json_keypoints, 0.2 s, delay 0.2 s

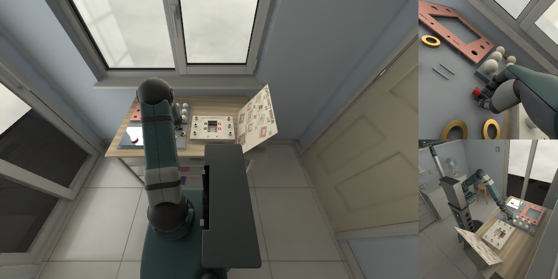R 165 -588 787, 11 -3 -99, 0 -100 3, 13, tips 15 33 124, 20 61 125, 4 61 126. Base. Head -90 52. Camera -60 97 1528, 0 -62 -79, -100 0 0
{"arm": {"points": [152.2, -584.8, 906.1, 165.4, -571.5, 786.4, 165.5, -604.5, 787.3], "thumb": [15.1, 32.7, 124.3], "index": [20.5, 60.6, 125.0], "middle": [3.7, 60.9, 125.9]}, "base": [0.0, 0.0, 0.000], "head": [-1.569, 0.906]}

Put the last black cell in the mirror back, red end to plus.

{"arm": {"points": [156.8, -587.3, 946.5, 164.3, -577.9, 826.7, 165.4, -597.9, 826.9], "thumb": [16.1, 47.8, 119.3], "index": [20.6, 51.4, 122.1], "middle": [3.9, 53.6, 122.9]}, "base": [-0.1, 0.0, 0.000], "head": [-1.567, 0.906]}
